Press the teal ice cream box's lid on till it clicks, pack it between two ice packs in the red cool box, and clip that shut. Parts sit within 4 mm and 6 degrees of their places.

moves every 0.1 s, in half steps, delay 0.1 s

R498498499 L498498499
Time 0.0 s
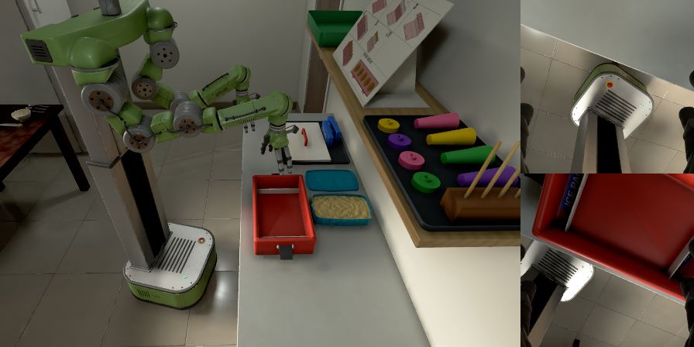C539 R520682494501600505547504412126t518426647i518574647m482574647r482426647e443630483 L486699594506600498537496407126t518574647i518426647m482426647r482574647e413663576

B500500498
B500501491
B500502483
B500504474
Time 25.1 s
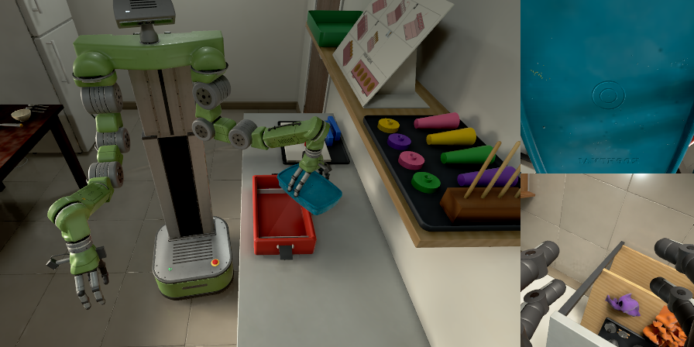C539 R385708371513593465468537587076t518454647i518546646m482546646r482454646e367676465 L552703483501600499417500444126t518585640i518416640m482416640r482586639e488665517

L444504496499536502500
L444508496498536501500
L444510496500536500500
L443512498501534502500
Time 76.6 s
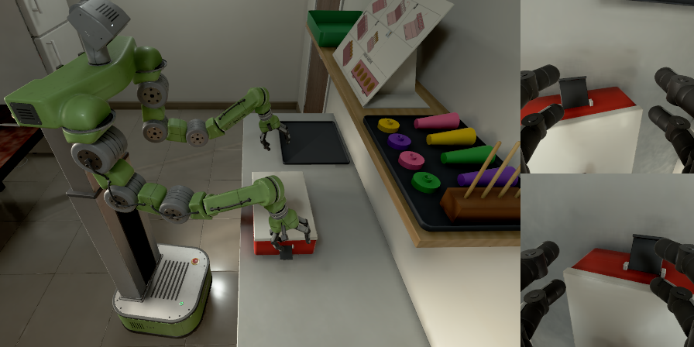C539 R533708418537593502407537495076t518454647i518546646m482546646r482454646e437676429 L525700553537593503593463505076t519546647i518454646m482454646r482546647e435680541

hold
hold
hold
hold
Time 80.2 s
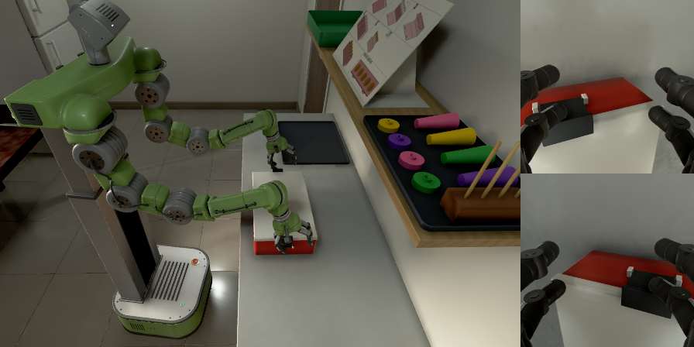C539 R536719423538593499408538496076t518454647i518546646m482545647r482454646e438680431 L534719538537593502593463500076t519546647i518454646m482456647r482546647e437686535

hold
L498498480494494500500
Lm500497499
Rm500501500
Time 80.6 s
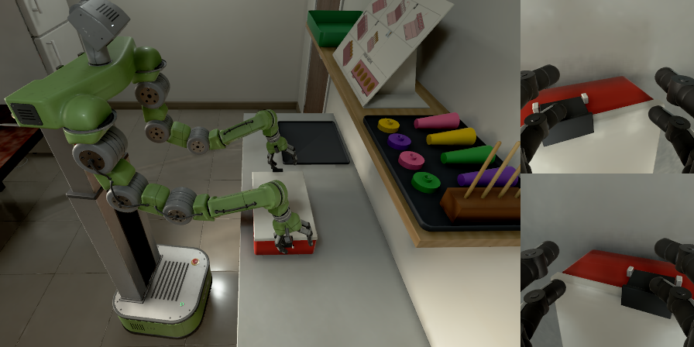C539 R536718423538593499408538494076t518454647i518546646m482545647r482454646e438680431 L534719538537593502593463498076t519546647i518454646m482456647r482546647e438686535

R494500516 L497498482m500496499
R494496502 L495496497
R491492484 L492490515m500495500
R483474470 L483474528
R473456464 L472458533m500498500
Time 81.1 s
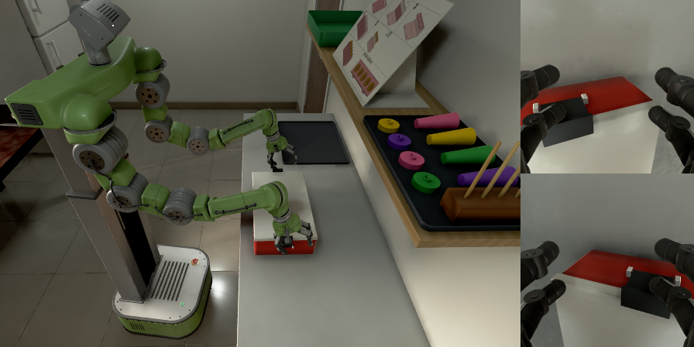C539 R536718422538593500407537496076t518454647i518546646m482546647r482454646e438680430 L534718539537593501593463500076t519546647i518454646m482453646r482546647e437686536

R464442469 L463442530m500502500
R461436474 L459432525
R464436477 L463436522
R467446481 L468446518
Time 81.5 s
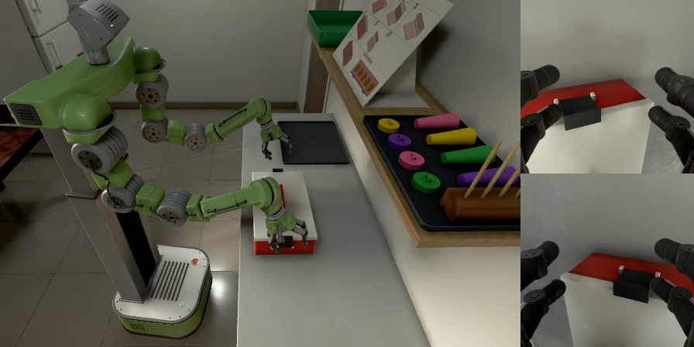C539 R529706415538592501408538498076t518454647i518546646m482546647r482454646e435678428 L526706546538593501593462502076t519546647i518454646m482453646r482546647e434683538

R475458485 L475458514
R482470489 L482470510
R490484495 L489484505
hold
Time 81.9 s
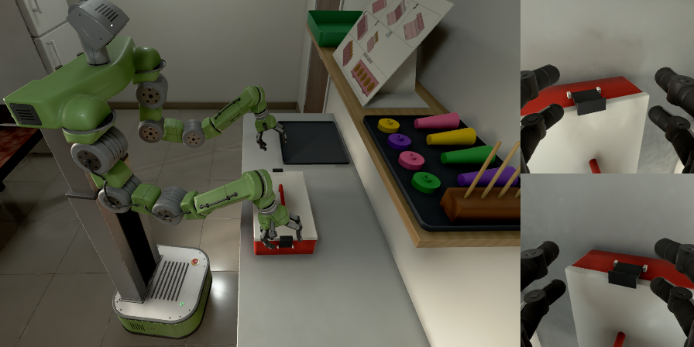C539 R524697412538593501407538498076t518454647i518546646m482546647r482454646e433674426 L521697549537593501593463502076t519546647i518454646m482453646r482546647e432679539

hold
hold
L498498499
hold
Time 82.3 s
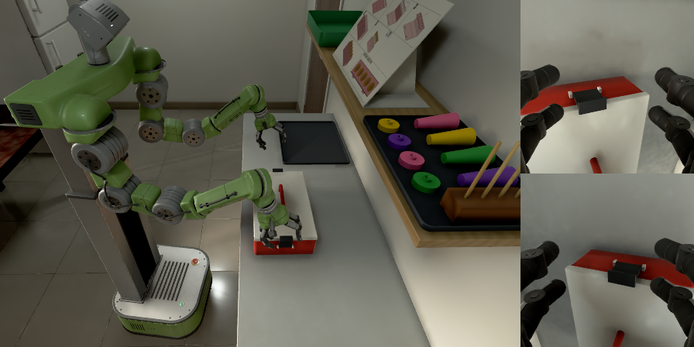C539 R523696412537593501407537498076t518454647i518546646m482546647r482454646e433674426 L521697549537593501593463502076t519546647i518454646m482453646r482546647e432679539

hold
hold
hold
hold
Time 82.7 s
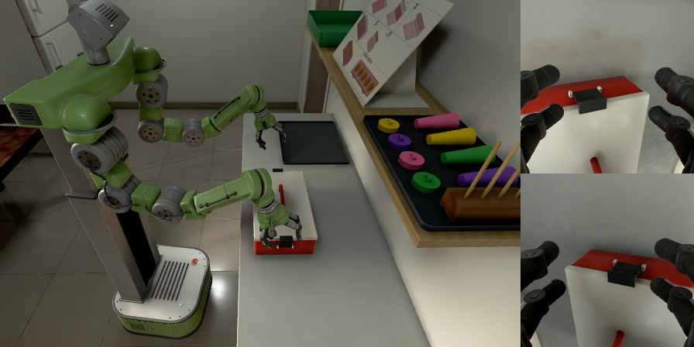C539 R523696412537593501407537498076t518454647i518546646m482546647r482454646e433674426 L521696549537593501593463502076t519546647i518454646m482453646r482546647e432679539

hold
hold
hold
hold
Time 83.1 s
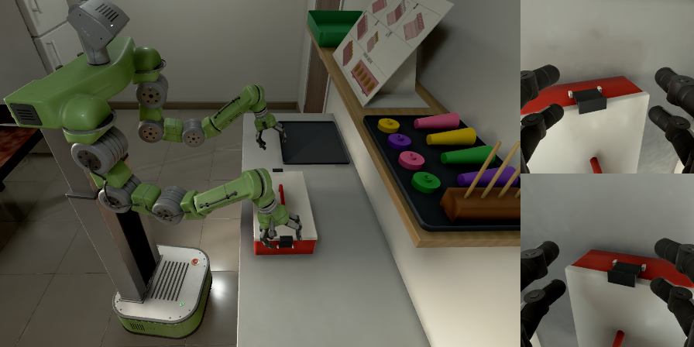C539 R523696412537593501407537498076t518454647i518546646m482546647r482454646e433674426 L521696549537593501593463502076t519546647i518454646m482453646r482546647e432679539

done
